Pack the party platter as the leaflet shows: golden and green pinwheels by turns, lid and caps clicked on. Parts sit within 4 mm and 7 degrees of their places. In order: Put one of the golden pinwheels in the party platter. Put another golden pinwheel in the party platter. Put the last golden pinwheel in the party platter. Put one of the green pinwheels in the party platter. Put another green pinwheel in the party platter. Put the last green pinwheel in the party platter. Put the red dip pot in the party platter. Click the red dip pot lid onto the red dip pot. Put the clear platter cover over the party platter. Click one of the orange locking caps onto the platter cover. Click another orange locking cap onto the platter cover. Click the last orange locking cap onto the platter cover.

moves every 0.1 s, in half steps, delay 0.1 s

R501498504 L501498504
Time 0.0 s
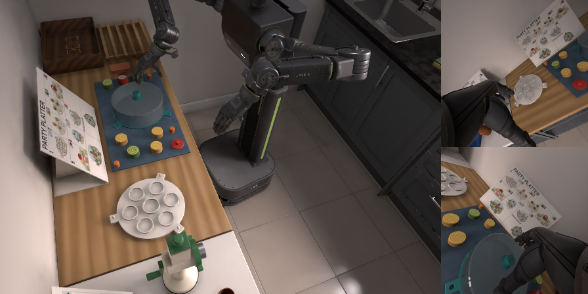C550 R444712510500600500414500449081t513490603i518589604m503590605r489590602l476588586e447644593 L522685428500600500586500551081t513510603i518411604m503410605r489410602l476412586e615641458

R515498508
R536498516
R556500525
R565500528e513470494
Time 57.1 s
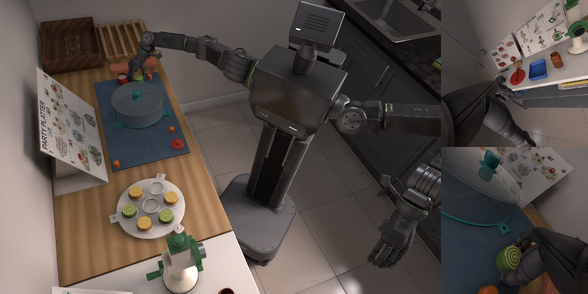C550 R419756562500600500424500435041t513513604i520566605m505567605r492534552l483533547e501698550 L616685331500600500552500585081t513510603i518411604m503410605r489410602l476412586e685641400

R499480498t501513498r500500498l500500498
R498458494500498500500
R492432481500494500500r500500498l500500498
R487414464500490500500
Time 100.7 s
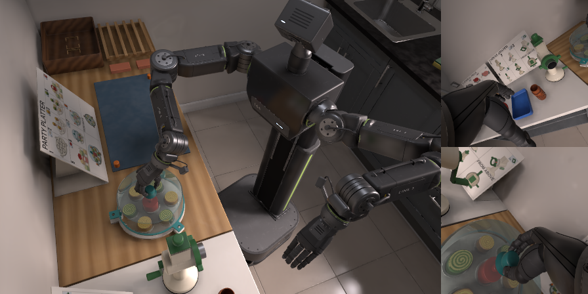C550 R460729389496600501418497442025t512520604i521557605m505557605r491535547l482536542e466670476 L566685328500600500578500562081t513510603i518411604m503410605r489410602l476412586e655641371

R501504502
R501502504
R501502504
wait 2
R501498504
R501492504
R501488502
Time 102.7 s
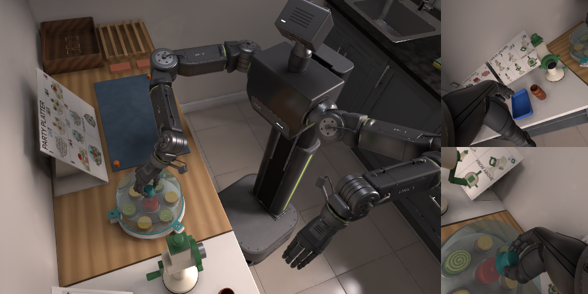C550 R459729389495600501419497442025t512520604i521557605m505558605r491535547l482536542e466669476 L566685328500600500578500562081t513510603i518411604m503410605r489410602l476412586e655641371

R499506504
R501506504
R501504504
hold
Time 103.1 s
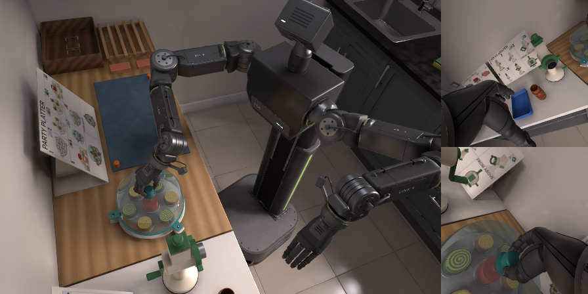C550 R459730389495600501419497442025t512520604i519557606m505557605r491536547l482536542e466670476 L566685328500600500578500562081t513510603i518411604m503410605r489410602l476412586e655641371

hold
hold
R501504502
R501510502
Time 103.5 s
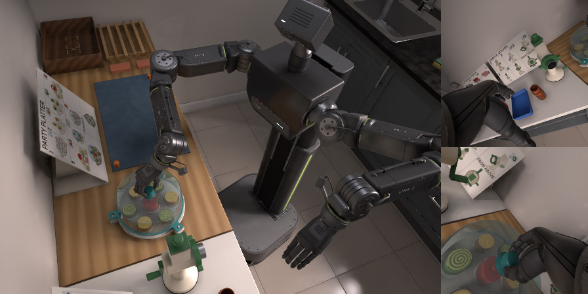C550 R459731389495600501419497442025t512520604i519556606m505557605r491536547l482536542e466670476 L566685328500600500578500562081t513510603i518411604m503410605r489410602l476412586e655641371

R501512502
R501512504
R501508504
R501508504t502515496i499492497m500494497
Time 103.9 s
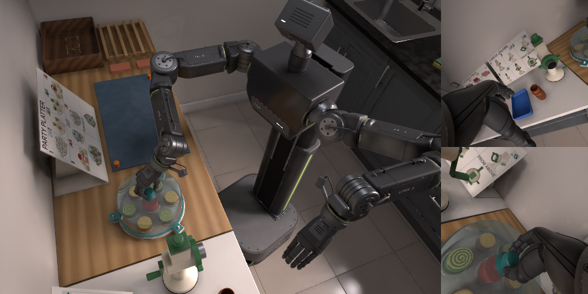C550 R459733389495600501419497442025t512520604i519556606m505557605r491536547l482536542e466672476 L566685328500600500578500562081t513510603i518411604m503410605r489410602l476412586e655641371

Rt501505499i500497499m500498499
R501500504t500499500i500501500m500501500
Rt500498500
Rt501498500i499501500m500501500
Rt501497500i499502500m500502500
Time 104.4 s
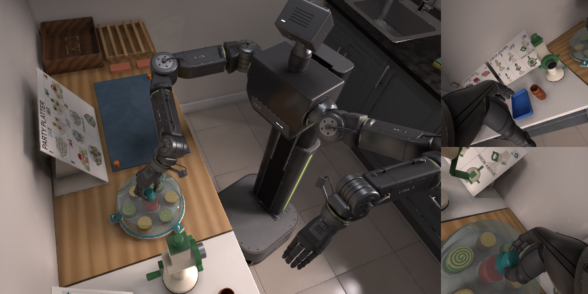C550 R459734389495600501419497442029t512518604i519559606m505560605r491536547l482536542e466672476 L566685328500600500578500562081t513510603i518411604m503410605r489410602l476412586e655641371

Rt500495500i500506500m500505500r500499501l500499501
Rt500497500l501497502
R501498502i501503499m500502499r500498505l500499503
R501496502r500499504l500499503
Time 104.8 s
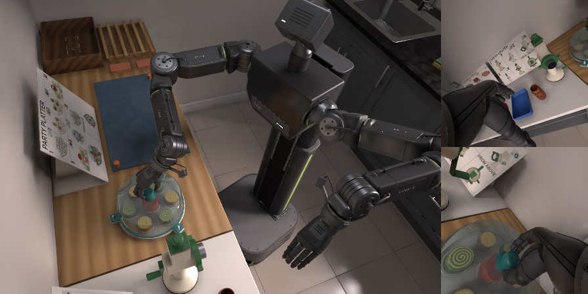C550 R459734389495600501419497442037t512514604i519564606m505564605r492535548l482533544e466672476 L566685328500600500578500562081t513510603i518411604m503410605r489410602l476412586e655641371

R499478504m500499500l500499505
R496460508500498500500r500500502
R482450524506490505500i500499500l501500503
R465458542511482507500t500503500i500498500m500498500r500500504e490464541
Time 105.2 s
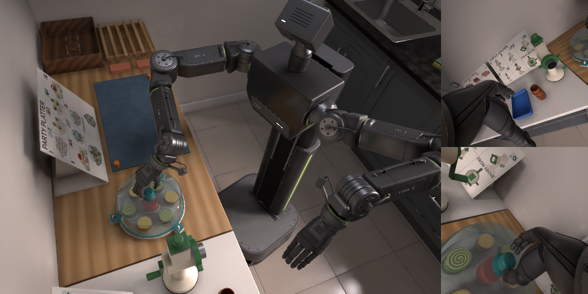C550 R459730390495600501419496442037t512514604i520564605m505563605r492534552l482532549e466671476 L566685328500600500578500562081t513510603i518411604m503410605r489410602l476412586e655641371

R447478565516474512500t501504500i500499500r500500503
R434500579521470514500t501510499i500496500m500495499r500500501l500500499
R428514587522468518500t500502500i500499500m500499500r500500501l500500501
R425522590523466520500t500498500m500501500l500500501
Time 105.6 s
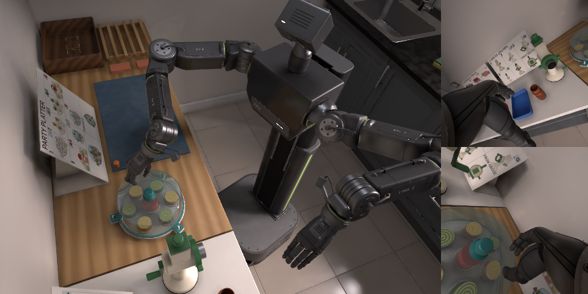C550 R449727401487599509429497429028t513521604i520561605m505560605r492534555l482533549e463666485 L566685328500600500578500563081t513510603i518411604m503410605r489410602l476412586e655641371

R425528590522466523500e493498571
R425534590520466523500
R427546589518466524500
R429558589518466524500
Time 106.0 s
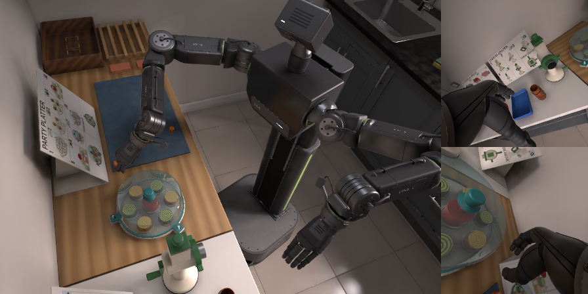C550 R435732416471594517446498416032t513517604i520562605m505562605r492534556l482533550e462666498 L566685328500600500578500562081t513510603i518411604m503410605r489410602l476412586e655641371

R434564583515470522500
R441562575513474521500
R454554560510478518500
R466544546506482513500e503516524
